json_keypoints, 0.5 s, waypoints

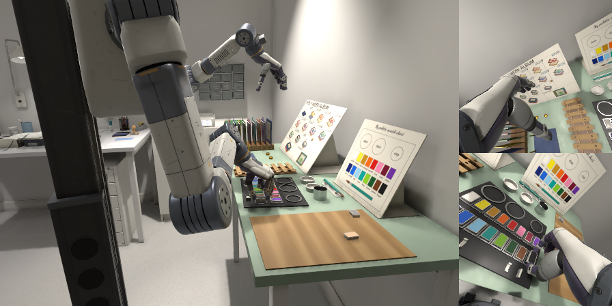R 381 -27 31, 0 -1 -100, 94 -34 0, 14, tips 16 28 124, 15 68 125, 6 45 63, -10 43 56, -22 42 51. L 569 258 348, 0 0 -100, -100 0 0, 96, tips 15 12 123, 21 -106 124, 4 -106 125, -13 -107 122, -28 -104 102. Base. Camera 36 -726 398, 32 91 -28, 94 -34 -3
{"right": {"points": [381.1, -25.7, 150.6, 364.8, -20.9, 30.6, 396.8, -32.4, 30.7], "thumb": [16.2, 27.7, 123.8], "index": [15.3, 68.2, 125.2], "middle": [6.0, 45.2, 62.5], "ring": [-10.1, 43.2, 55.7], "little": [-22.1, 41.7, 51.1]}, "left": {"points": [569.2, 257.6, 468.3, 511.2, 257.6, 348.3, 627.2, 257.6, 348.3], "thumb": [15.0, 12.0, 123.1], "index": [21.1, -105.6, 124.2], "middle": [4.0, -106.2, 125.3], "ring": [-12.6, -106.9, 121.5], "little": [-28.2, -104.4, 102.2]}, "base": [0.0, 0.0, 0.000]}

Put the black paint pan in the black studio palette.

{"right": {"points": [380.5, -25.8, 143.5, 370.8, -23.2, 23.5, 389.6, -30.1, 23.5], "thumb": [16.2, 35.4, 122.5], "index": [16.3, 60.5, 123.6], "middle": [6.0, 44.4, 63.0], "ring": [-10.2, 43.5, 55.4], "little": [-21.7, 41.8, 51.3]}, "left": {"points": [569.2, 257.8, 468.3, 511.2, 257.7, 348.3, 627.2, 257.8, 348.3]}, "base": [-0.1, 0.0, 0.000]}
